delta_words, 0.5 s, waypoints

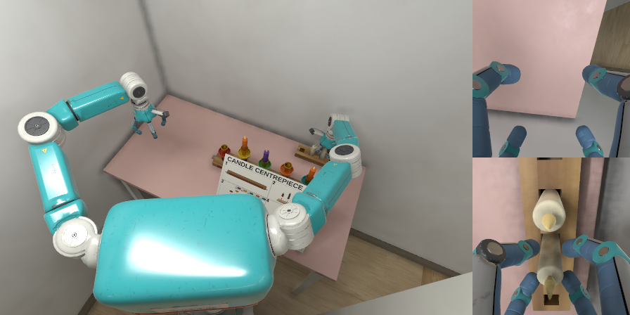R 417 1097 740, -1 100 0, 95 1 32, 32, tips 0 -23 123, 22 0 123, 0 22 123, -25 0 123. L -329 842 681, 0 100 1, 45 1 -89, 78, tips 0 45 123, 45 0 123, 0 -45 123, -45 0 123. Base. Camera 1177, 0 84 54, 100 0 0

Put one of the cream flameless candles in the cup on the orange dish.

R down 2 away 1 tipaway 0 close 16t500508500i491500500m500491500r507500500 L right 0 open 1t500500500i500500500m500499500r500500500 B500500500
